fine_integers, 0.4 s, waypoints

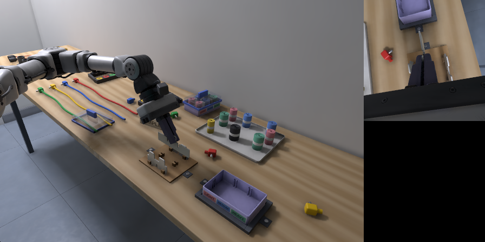R 549 -321 100, -13 -60 -79, -98 21 0, 2. Base. Camera 66 -637 499, 74 44 -51, 52 -85 1
54903,-32067,9960,16127,-20065,5564,244,0,0,0

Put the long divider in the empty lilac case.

52221,-47994,8878,16123,-20052,5596,0,-15,-3,-1
